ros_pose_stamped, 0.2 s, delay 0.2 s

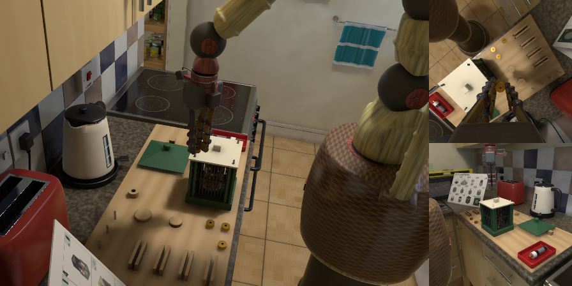R 475 259 1159, 0 1 -100, 33 94 1, 22. Camera 115 1074 1738, 30 -79 -54, -90 -42 11
pose: {position: {x: 0.4747, y: 0.2591, z: 1.1592}, orientation: {x: -0.167, y: -0.986, z: -0.006, w: 0.000}}
gripper: {position: 0.0218}

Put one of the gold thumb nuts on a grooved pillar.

pose: {position: {x: 0.4971, y: 0.2146, z: 1.1581}, orientation: {x: 0.094, y: -0.996, z: -0.002, w: -0.004}}
gripper: {position: 0.0122}
